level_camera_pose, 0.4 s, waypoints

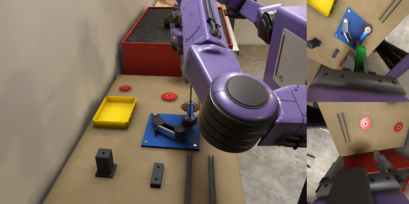R 111 312 948, 0 100 0, -99 0 14, 94. L 88 313 645, 0 100 0, 96 0 29, 21. Base. Camera 506, -2 51 86, 100 3 0
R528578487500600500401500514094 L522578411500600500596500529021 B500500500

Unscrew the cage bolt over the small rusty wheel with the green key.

L522580411500600500596500529000
